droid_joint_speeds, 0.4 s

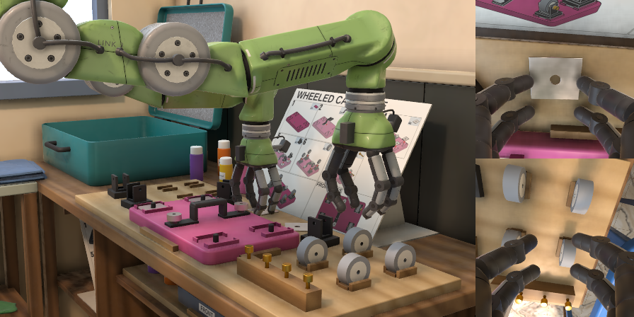R joints 13 0 71 30 136 125 -158, 548 -302 134, 0 0 -100, 21 -98 0, 34, tips 18 -25 147, 18 25 147, -18 24 146, -18 -24 146. L joints -11 33 15 41 146 107 -111, 618 97 34, 0 0 -100, 5 -100 0, 43, tips 19 29 146, 18 -29 146, -18 -29 147, -18 30 147. Torso joints 771. Base. Camera -167 -1060 404, 53 83 -19, 84 -54 0

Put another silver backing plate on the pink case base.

[0.00, 0.00, 0.00, 0.00, 0.00, 0.00, 0.00, 0.73, 0.000, 0.000, 0.000, 0.000, 0.000, 0.000, 0.000, 0.000, 0.000, 0.000, 0.000, 0.000, 0.00, 0.01, -0.01, -0.01, 0.01, -0.01, 0.00, 0.74, 0.000, -0.013, 0.000, 0.000, 0.013, 0.000, 0.000, 0.014, 0.000, 0.000, -0.011, 0.000, 0.000, 0.000, 0.000, 0.000]
